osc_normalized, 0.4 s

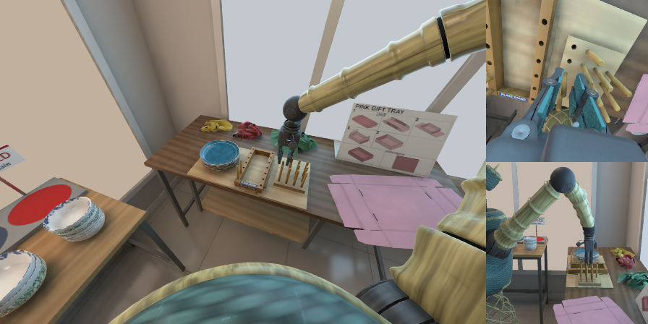R 625 -299 130, 0 -1 -100, -51 -86 0, 22. Base. Head -11 43. Camera 132 -16 610, 72 -14 -68, -19 -98 0

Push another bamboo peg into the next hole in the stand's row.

[-0.003, 0.002, -0.060, 0.000, 0.000, 0.000, 0.61, 0.000, 0.000, 0.000, 0.000, 0.000]
